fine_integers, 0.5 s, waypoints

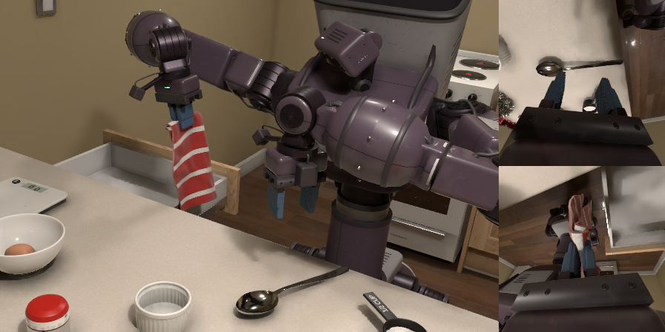R 399 -327 1085, -8 18 -98, -15 -98 -17, 8. L 577 36 1062, 0 1 -100, -81 58 0, 52. Camera 1415 405 1525, -81 -44 -40, -50 86 6
39859,-32699,108548,-29563,2060,1377,823,57714,3603,106194,-14359,27900,96,5176

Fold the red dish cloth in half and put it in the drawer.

34991,-41295,101282,-29214,1845,906,434,57730,3596,106141,-14362,27895,108,5177
